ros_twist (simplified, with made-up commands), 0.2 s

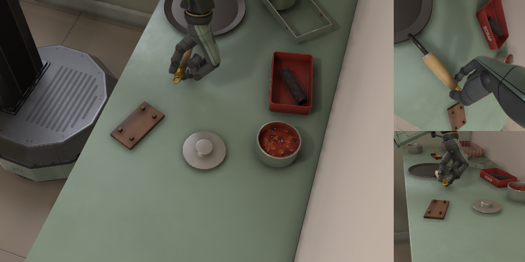R 675 -184 51, -46 -49 -74, 81 10 -58, 8, tips 28 35 149, 35 71 151, 8 54 76, -14 52 67. Camera 1010 -948 1122, -19 49 -85, 93 36 0

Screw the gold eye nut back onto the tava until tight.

twist: {linear: {x: 0.004, y: 0.001, z: -0.003}, angular: {x: -0.07, y: 0.60, z: 0.01}}
gripper: {position: 0.000}
thumb: {thumb_x: 0.000, thumb_y: 0.000, thumb_z: 0.000}
index: {index_x: 0.002, index_y: -0.010, index_z: -0.009}
middle: {middle_x: 0.000, middle_y: 0.000, middle_z: 0.000}
ring: {ring_x: 0.000, ring_y: 0.000, ring_z: 0.000}
